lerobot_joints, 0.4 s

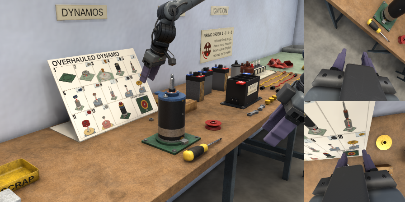R joints 64 46 -92 70 -49 -30 143, 595 -418 155, 34 -25 -91, -59 -81 0, 48. L joints -38 12 -10 127 -17 -56 20, 293 148 153, 45 -24 -86, -27 -95 13, 50. Torso joints 617. Base. Camera 562 771 427, 1 -95 -30, -100 -1 -1
{"right_j1.pos": 64.2, "right_j2.pos": 46.4, "right_j3.pos": -92.3, "right_j4.pos": 70.2, "right_j5.pos": -49.2, "right_j6.pos": -30.1, "right_j7.pos": 143.2, "right_grip.pos": 51, "left_j1.pos": -37.6, "left_j2.pos": 12.4, "left_j3.pos": -10.1, "left_j4.pos": 127.1, "left_j5.pos": -17.4, "left_j6.pos": -56.2, "left_j7.pos": 20.0, "left_grip.pos": 53, "t1.pos": 616.6, "forward.pos": 0.0, "left.pos": 0.0, "turn_left.pos": 0.0}

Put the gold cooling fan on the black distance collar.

{"right_j1.pos": 60.1, "right_j2.pos": 52.6, "right_j3.pos": -93.6, "right_j4.pos": 68.3, "right_j5.pos": -44.4, "right_j6.pos": -28.0, "right_j7.pos": 146.6, "right_grip.pos": 51, "left_j1.pos": -37.6, "left_j2.pos": 12.4, "left_j3.pos": -10.0, "left_j4.pos": 127.2, "left_j5.pos": -17.4, "left_j6.pos": -56.3, "left_j7.pos": 20.0, "left_grip.pos": 53, "t1.pos": 616.3, "forward.pos": 0.0, "left.pos": 0.1, "turn_left.pos": 0.0}
